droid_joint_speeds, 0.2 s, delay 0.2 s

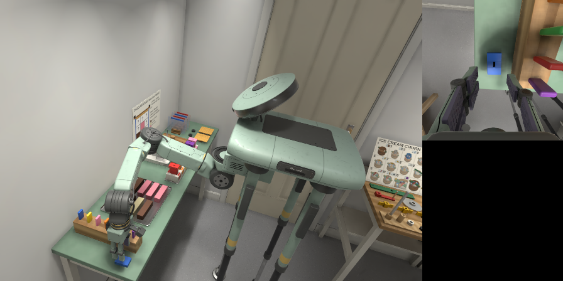R joints -4 107 -87 104 -73 89 -76, 486 409 95, 0 -1 -100, 7 -100 1, 48. Torso joints 618. Base. Camera 139 878 947, 16 -83 -53, -95 -27 14

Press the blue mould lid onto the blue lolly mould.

[0.00, -0.03, -0.05, 0.02, -0.04, -0.04, 0.01, 0.60, 0.000, 0.000, 0.000, 0.00]
